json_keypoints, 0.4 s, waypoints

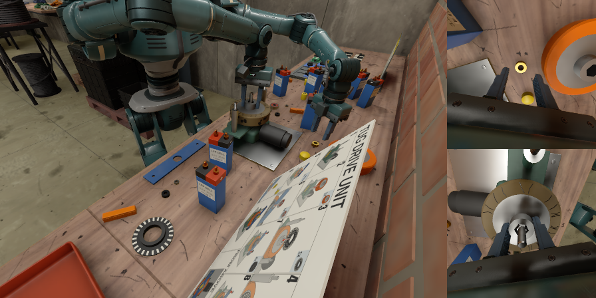R 331 155 988, -1 0 -100, -80 -60 1, 39. L 525 307 916, 0 -1 -100, 98 -21 0, 44. Base. Camera 789 -303 1315, -62 46 -64, 59 80 1
{"right": {"points": [332.0, 154.7, 1108.1, 354.6, 172.5, 988.0, 307.5, 136.9, 988.3]}, "left": {"points": [524.9, 308.0, 1036.1, 556.1, 299.9, 916.2, 493.7, 313.4, 916.0]}, "base": [0.0, 0.0, 0.000]}

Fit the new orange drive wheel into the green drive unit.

{"right": {"points": [332.7, 154.8, 1146.7, 351.4, 169.9, 1026.6, 312.3, 140.2, 1026.9]}, "left": {"points": [560.2, 312.6, 1071.9, 598.3, 308.3, 952.0, 522.6, 314.0, 951.8]}}
